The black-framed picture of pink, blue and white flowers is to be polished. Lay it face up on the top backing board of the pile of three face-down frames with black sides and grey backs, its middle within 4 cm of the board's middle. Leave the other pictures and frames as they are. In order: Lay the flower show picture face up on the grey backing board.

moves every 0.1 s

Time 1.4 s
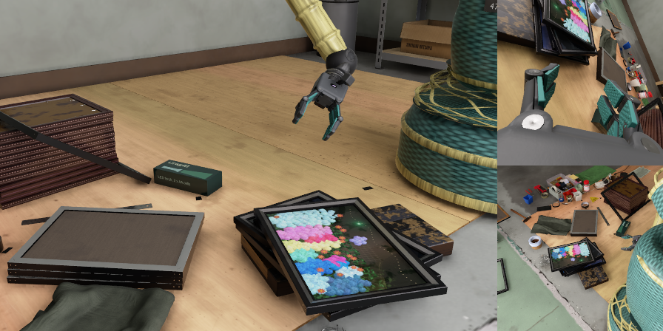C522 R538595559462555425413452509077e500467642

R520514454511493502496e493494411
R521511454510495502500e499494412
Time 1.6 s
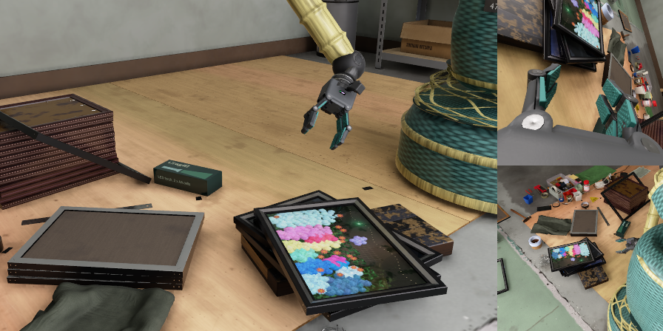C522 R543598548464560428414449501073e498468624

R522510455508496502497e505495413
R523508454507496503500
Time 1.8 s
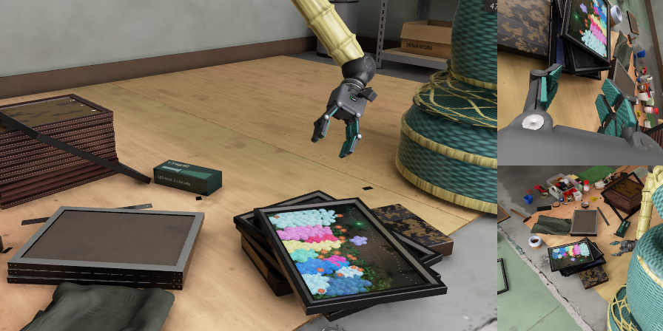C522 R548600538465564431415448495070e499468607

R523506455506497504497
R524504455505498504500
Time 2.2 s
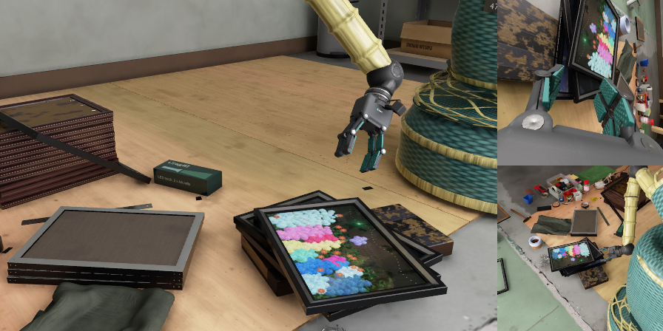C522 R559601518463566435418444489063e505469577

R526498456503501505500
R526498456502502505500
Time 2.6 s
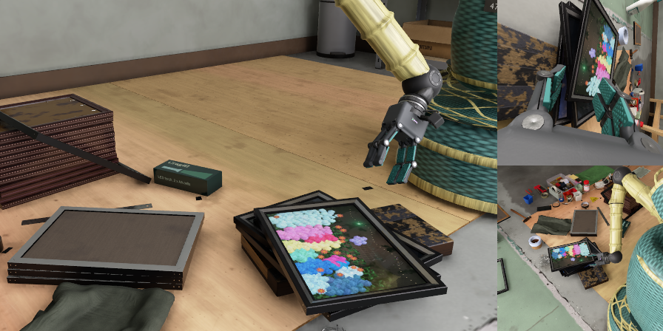C522 R571600499456565438422438489060e517470552

R525497456501502505500e537502449
R525498456501502506500e537503452
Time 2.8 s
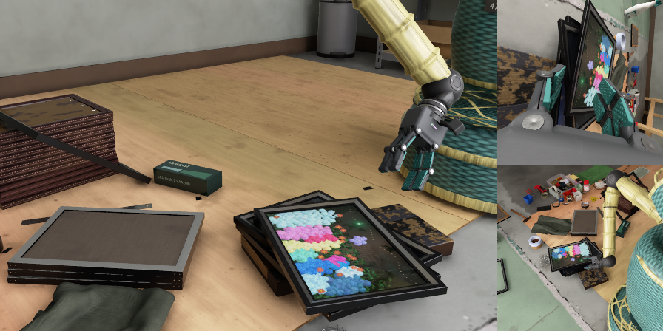C522 R576599489452564440425435490059e524471542

R525500456501502506496e540505453
R525501455501502507500e540505455
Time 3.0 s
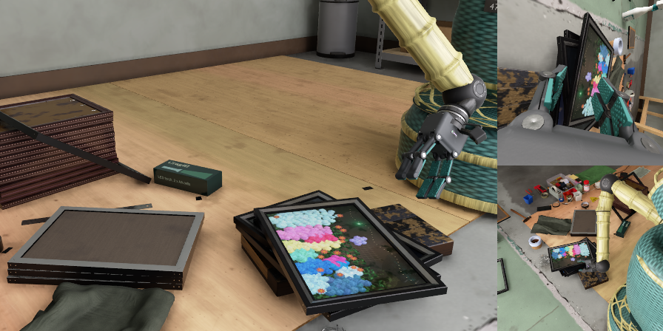C522 R582599479448562442428431491056e532472533

R524502454502502508500
R522505454502502509500
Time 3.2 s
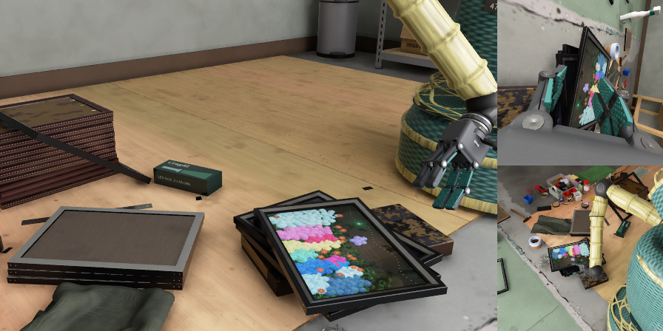C522 R587599469443560444433427491055e541474524

R521507454502502509497e542518463
R519510454502501511500e529537473
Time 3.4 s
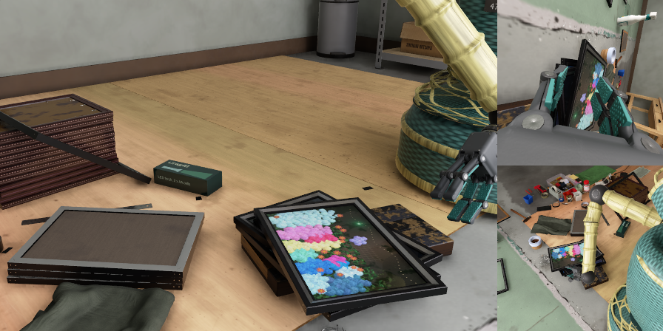C522 R592601458438556446438422490052e549477517

R515515453502500513500
R508522458502500515500
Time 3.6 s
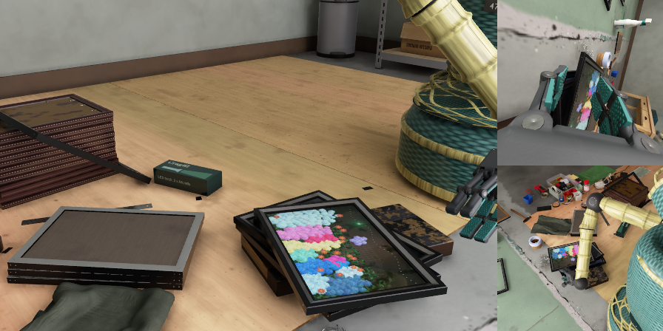C522 R595604451433552447444418489052e555486512

R503525462502500517500
R496528469502502517500e509577498
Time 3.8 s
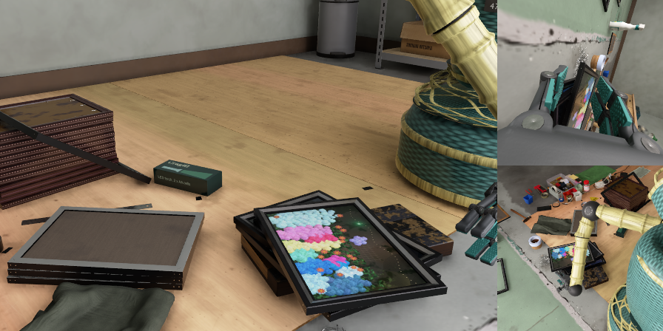C522 R596610440425542448458410488052e565492506

R491526474502504517500e496591510
R482526480501508517500e507574507
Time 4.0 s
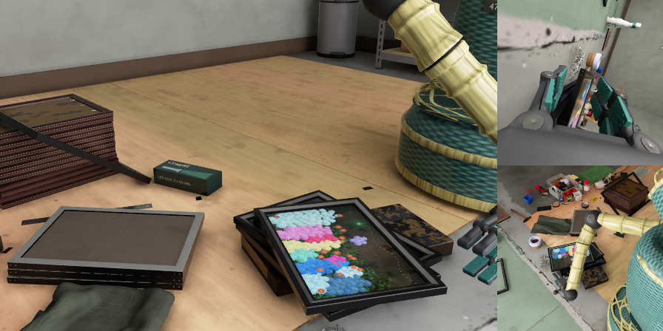C522 R593616435418534453468406488052e563510508

R482519486499509515500e520552500
R482512493497508512500e517536500
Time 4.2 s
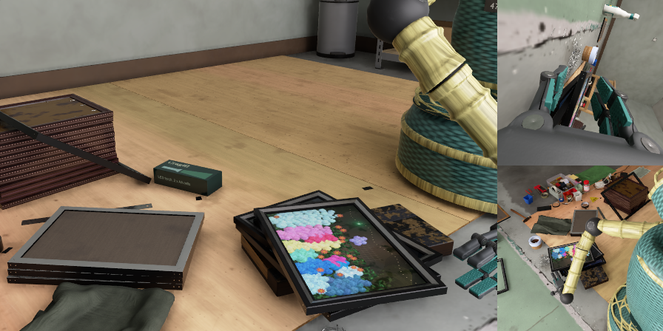C522 R590619433412524459477403491052e567521508

R485509498498506509500e513525500
R489504500498504506500e510514499
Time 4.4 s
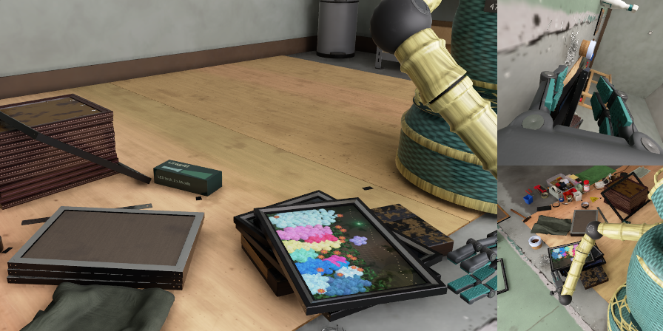C522 R587620432409518463483402493052e569526509

R494502501499502502500
hold
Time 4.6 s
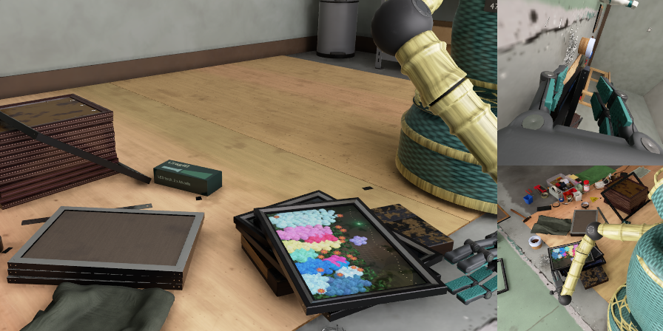C522 R586620432408517464484402493052e570527509

hold
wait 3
R499501501
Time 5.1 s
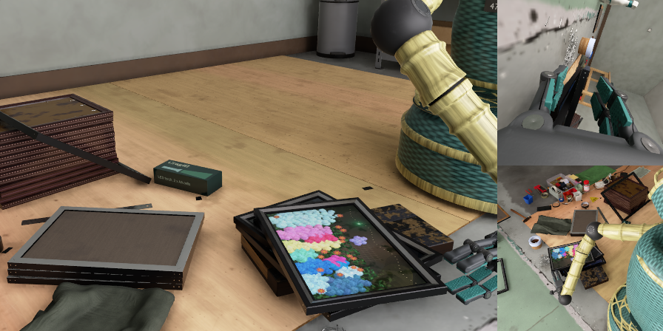C522 R586620432409518464484402493052e569527509

hold
hold
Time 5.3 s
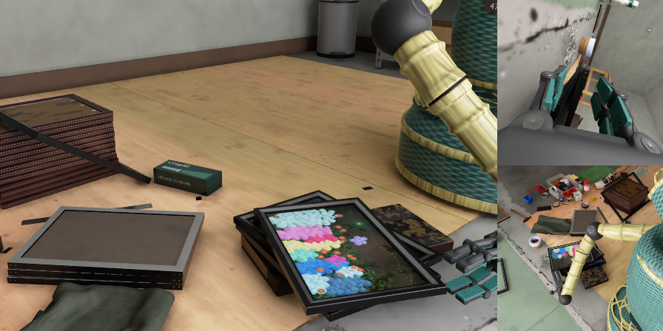C522 R586620433409518464484402493052e569527509

R499501500
R492503497499500502500
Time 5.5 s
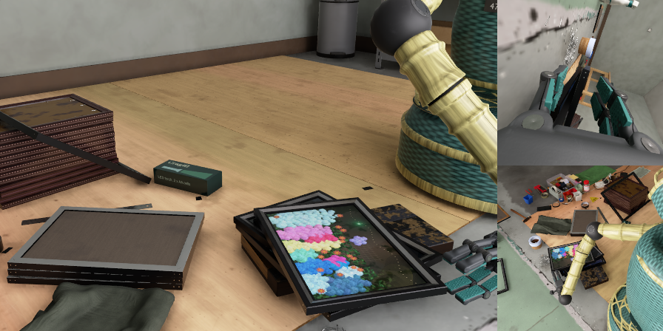C522 R586620433409518464484402493052e569527509

R484504494498500505497
R479503492497500506500
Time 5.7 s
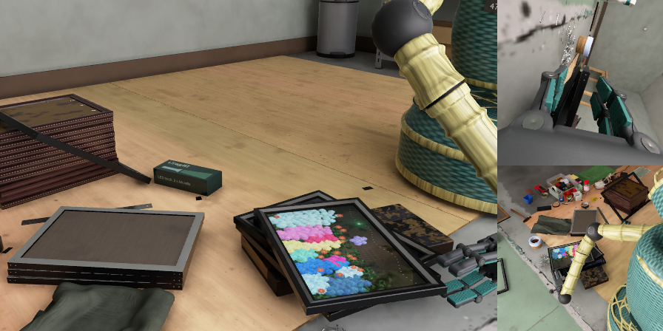C522 R581621431408512463489401495049e570528509

R477502492497500506497
R478502492498500506500e502513503
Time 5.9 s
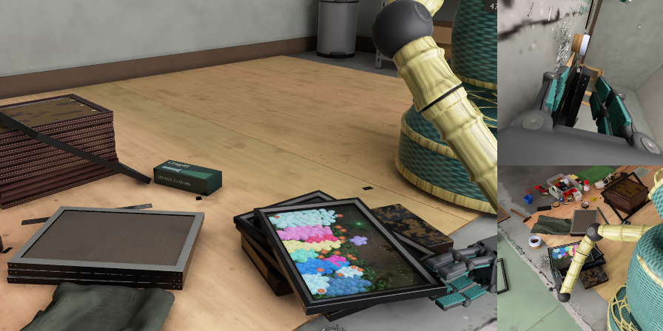C522 R576622429407507463493400498048e570529509

R481501492498499506500e498518507
R484501495498500505500
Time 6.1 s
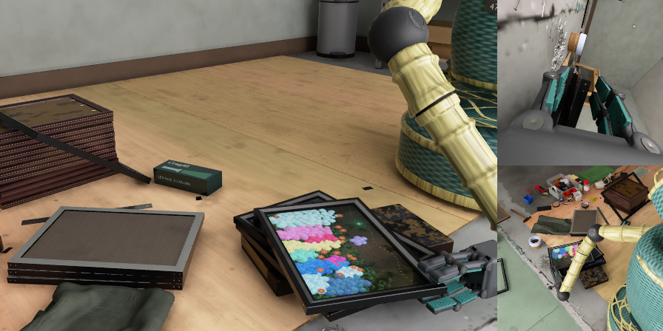C522 R572622427407502463498400499048e569533511

R488500496498500503500
R495501497
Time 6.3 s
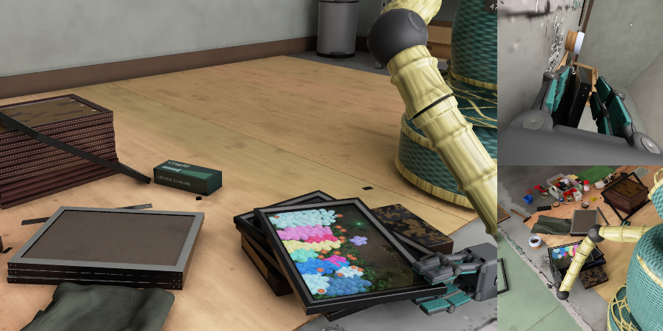C522 R570622426407500463499400500048e569534511

hold
hold
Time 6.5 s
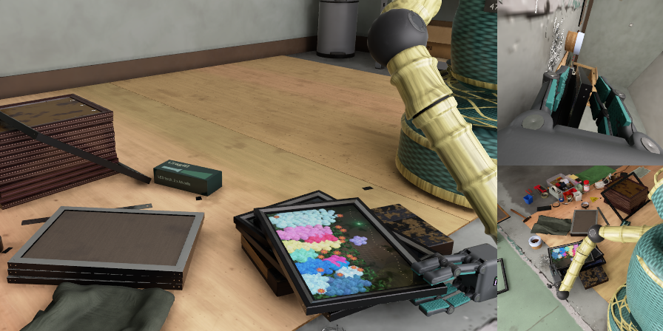C522 R570622426407500463500400500048e569534511

R500500501500500500460
R500500501500500501460
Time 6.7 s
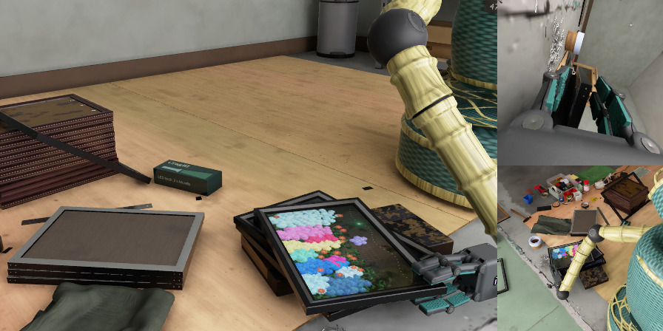C522 R570622426407500463500400500043e569534511

R500501500500500500460
R500501500500500500466
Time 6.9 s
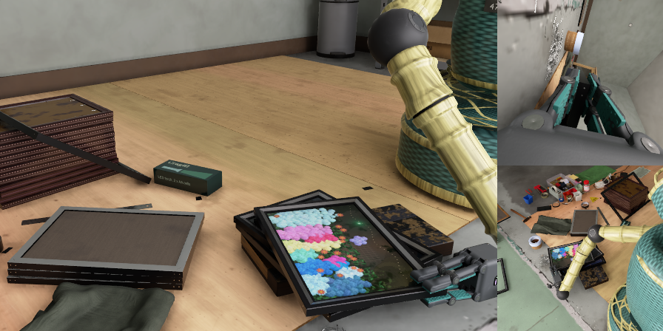C522 R570621426407500463500400500015e569534511

hold
hold
R500501501
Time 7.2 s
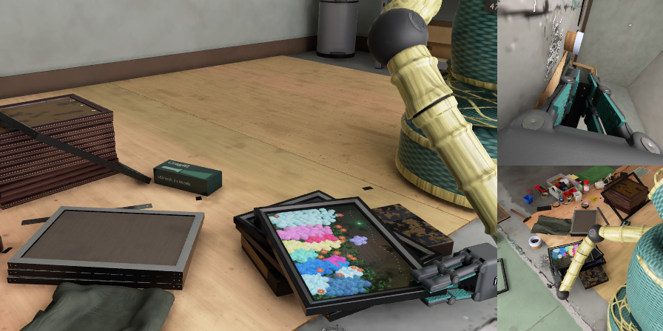C522 R570621426407500463500400500015e569534511

R499495501501500500500
R499488501
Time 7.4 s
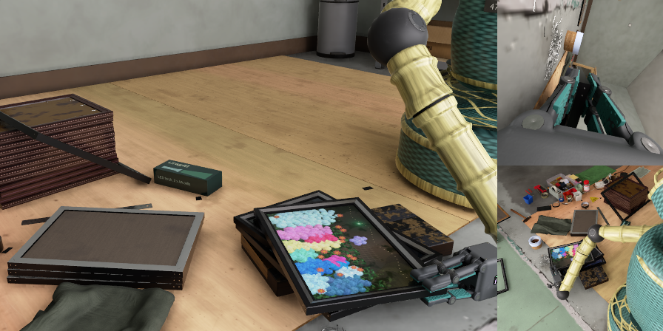C522 R570621426407500463500400500015e569533511

R497480501501500501500
R495476501502500503500
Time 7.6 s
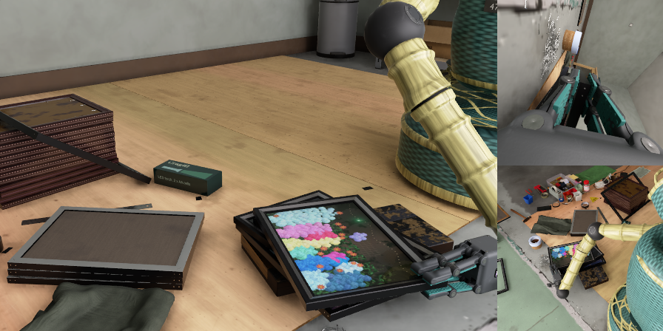C522 R569617427407501463499400500015e566529511

R494478502
R494482502
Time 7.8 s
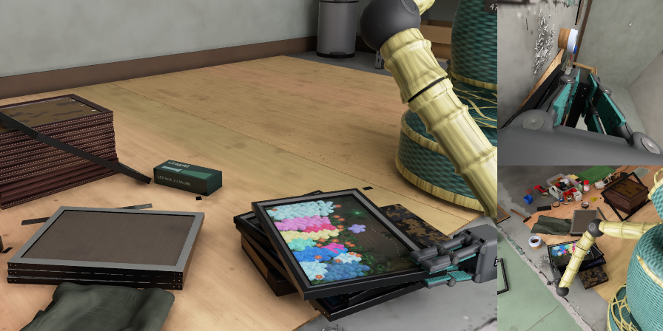C522 R568612427407501463499400500015e564525511

R497490502
hold
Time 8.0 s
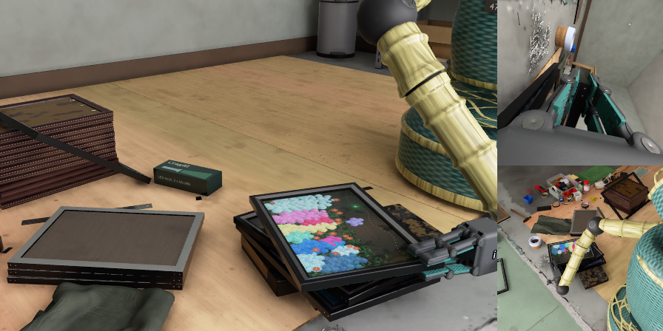C522 R567609427407500463499400500015e562523511

hold
R500500500503500504500
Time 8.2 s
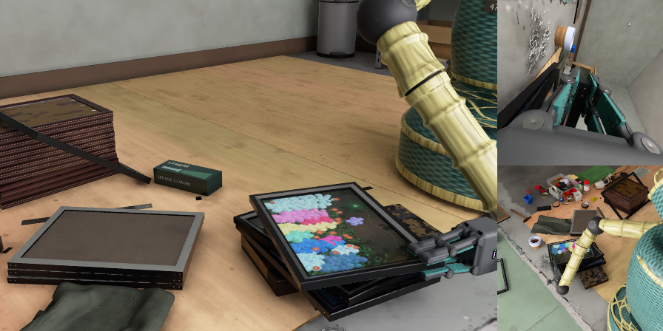C522 R567609427407500463500400500015e562523511

R500500500504500504500
R495497503504498504500
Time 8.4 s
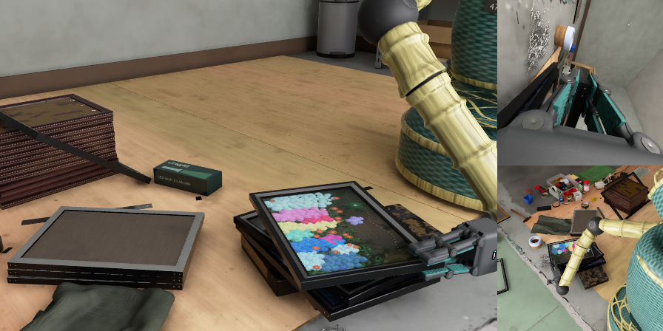C522 R567609427407500463501400500015e563523511

R485492507503494503500
R474488512503490503500
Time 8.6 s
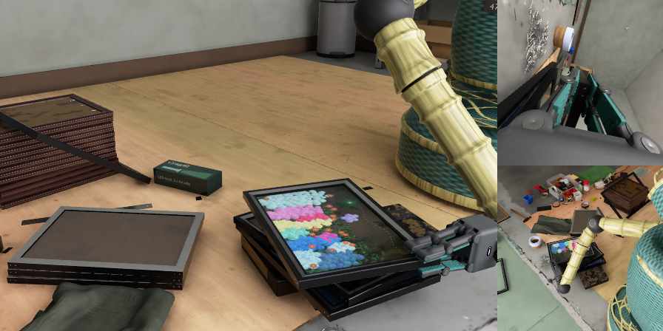C522 R566608428408499461501400499015e559520512

R465485516503488503500
R461485520503487503500
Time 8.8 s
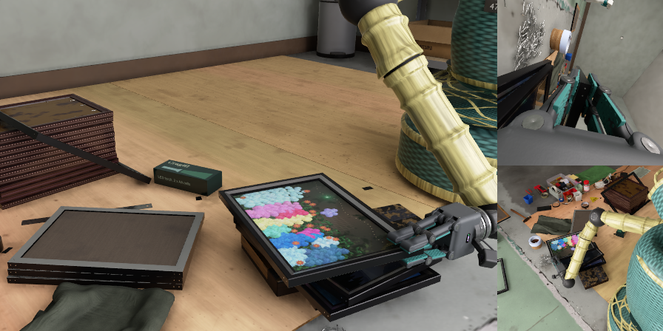C522 R558605432414500449501400498015e551512516

R459486523503486503500
R459489526503486503500
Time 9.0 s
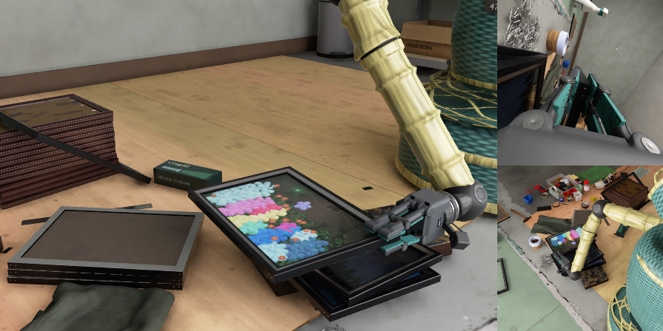C522 R549602436421501438501400498015e543504521

R458490527503486504500
R460493527502486504500
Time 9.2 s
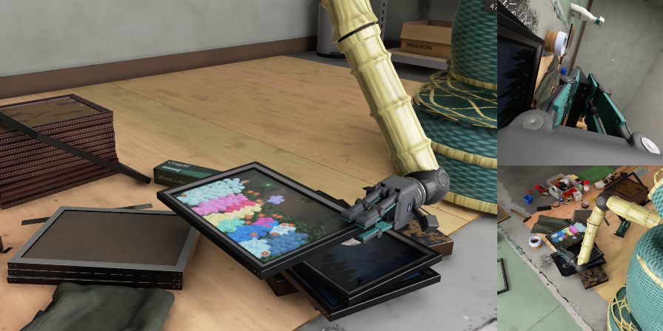C522 R540600442430502428501400497015e535496528

R460494528502486503500
R461496530502486503500
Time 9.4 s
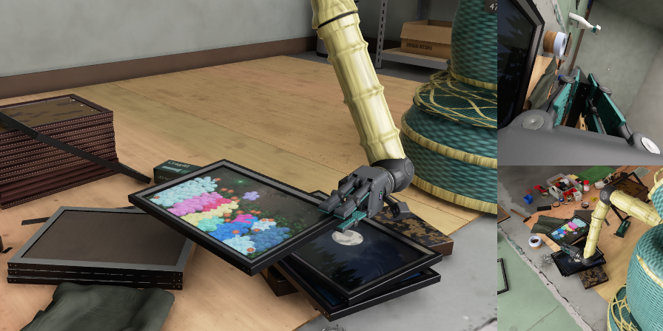C522 R531599448440503420501400496015e529490534

R461496530501486504500e483481522
R462499531501486504500e486484520
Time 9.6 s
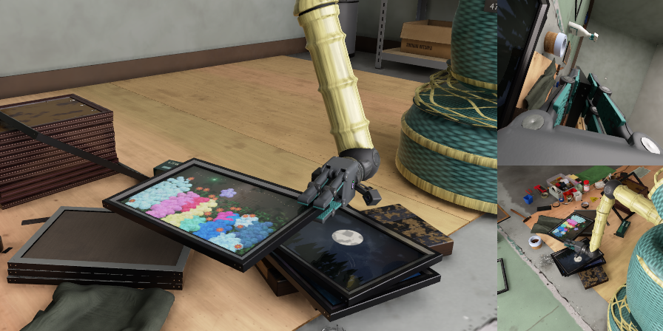C522 R523598454452503413501400496015e524485541

R462499531501486504500e489486517
R463500532500486504500e489488518
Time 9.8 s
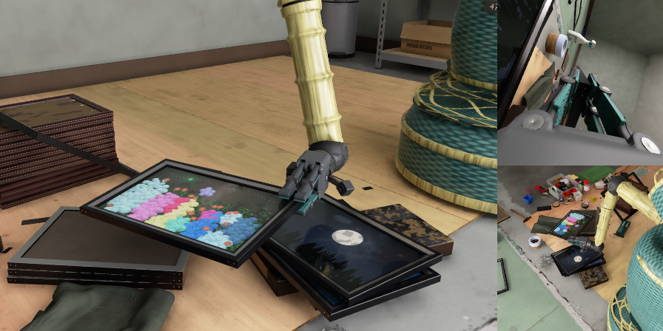C522 R515598461464504407501400496015e520482546

R464501532500486504500e489493518
R464504533500486504500e491497515
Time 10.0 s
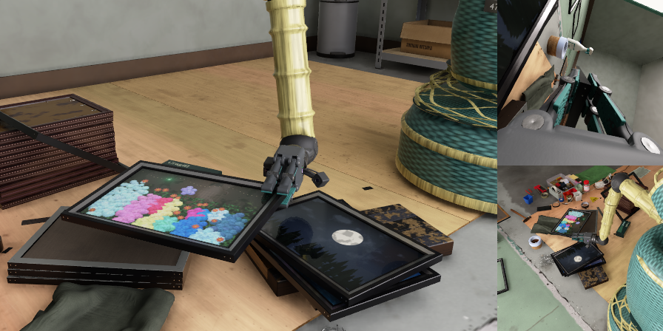C522 R507599468476504403501400495015e516480552

R464503533500487504500e492500513
R464503533500487504500e492502513
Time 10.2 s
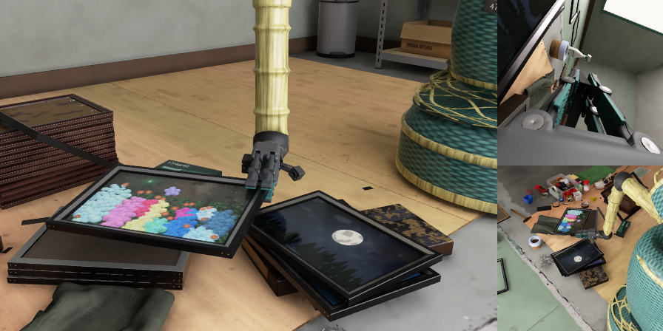C522 R499600476489505401502400495015e514480556

R465503533500487504500e492504513
R465504533500487504500e492508512
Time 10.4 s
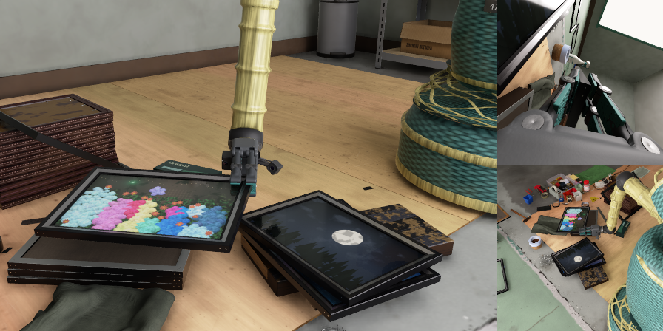C522 R493600481499506400502400494015e512482559

R464504534499487503500e492513511
R465505533498488504500e493514511
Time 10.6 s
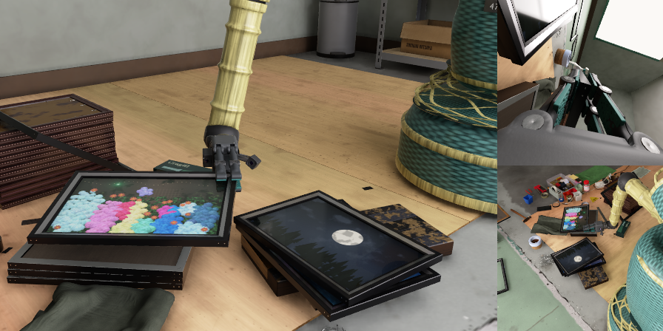C522 R484602490515507401502400494015e510485562

R464505534499489505500
R465505533500489504500
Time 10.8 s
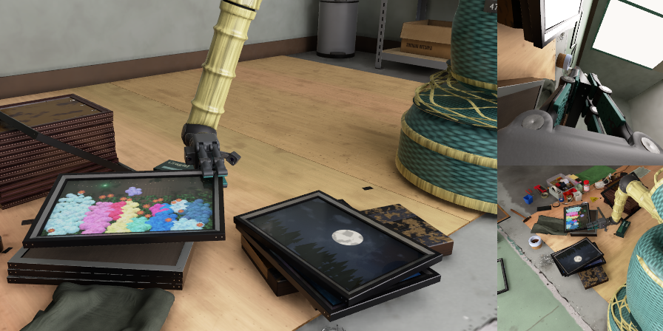C522 R476603498525508404504400493015e508490565

R464505533499488504500
R465507533499489505500
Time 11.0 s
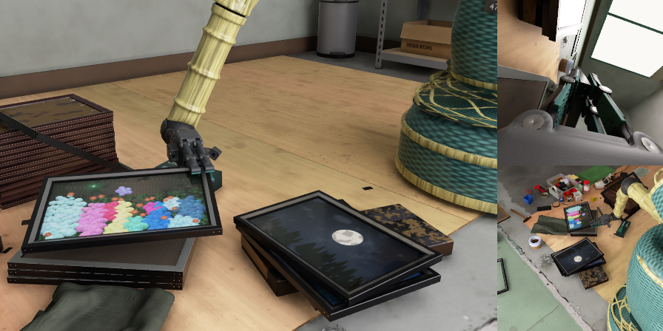C522 R468604505536510407506401492015e507497568

R466508533501491506500
R469510528503493506500
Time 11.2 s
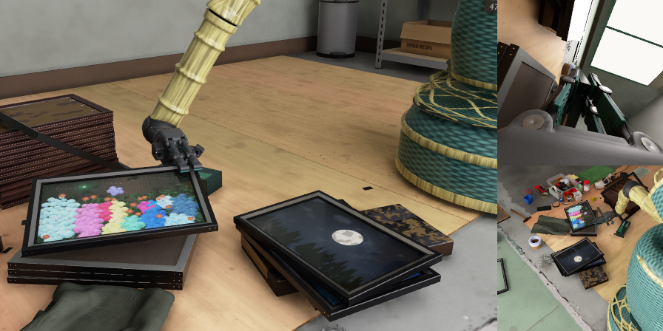C522 R461606512544514411508401489015e506503571

R474515524504495505500
R481518517504497504500
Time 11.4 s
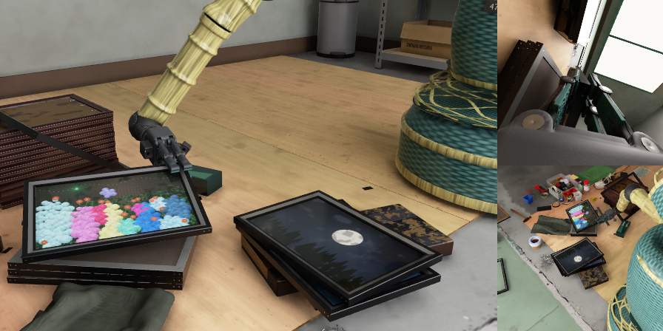C522 R455609518549520415511402484015e505509574

R487518511503498504500
R492517506501499504500
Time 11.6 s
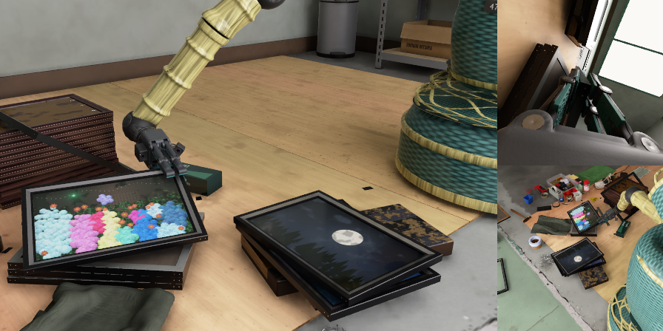C522 R453613521550525417513403478015e506514575

R496515502500500504500
R498510500
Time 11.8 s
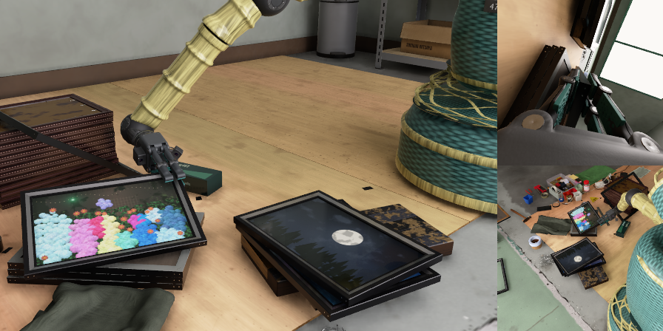C522 R452616521551525417514403479015e506518576

R499507500501501503500
hold
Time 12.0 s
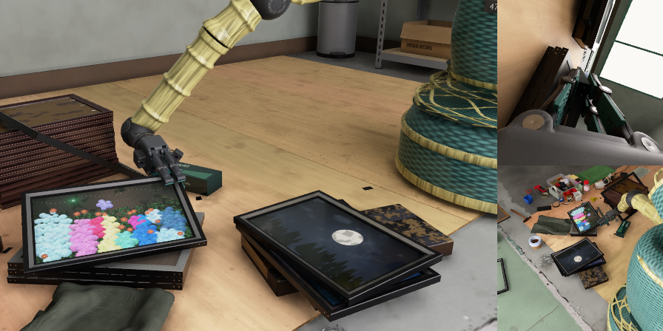C522 R452617522550525417513403479015e506519576

hold
R499500501499502503500
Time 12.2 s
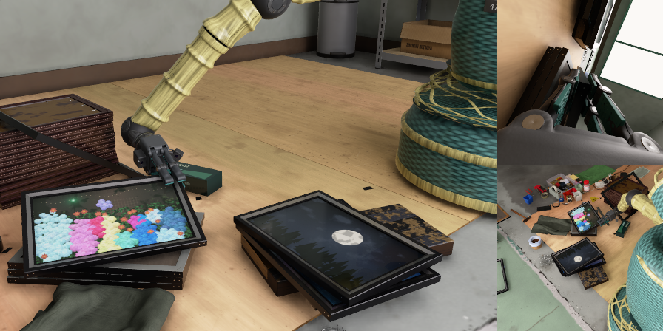C522 R452617522550525417513403478015e506519576

hold
hold
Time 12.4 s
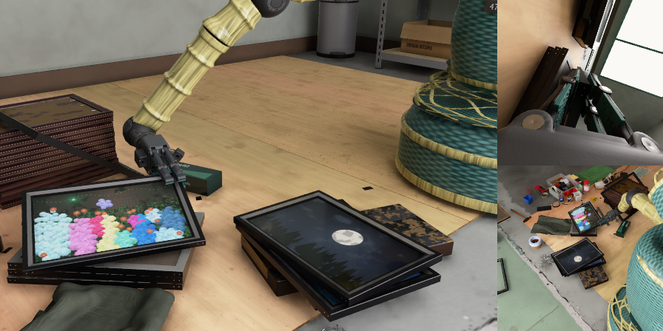C522 R452617522549525416513403479015e506518576

hold
hold
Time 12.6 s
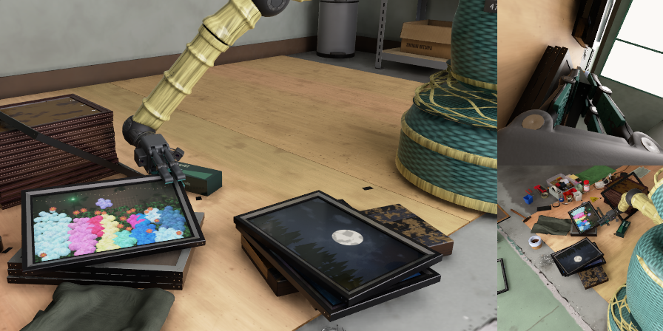C522 R452616522549525416513403478015e506518576

R499502499
R499503499500498500510
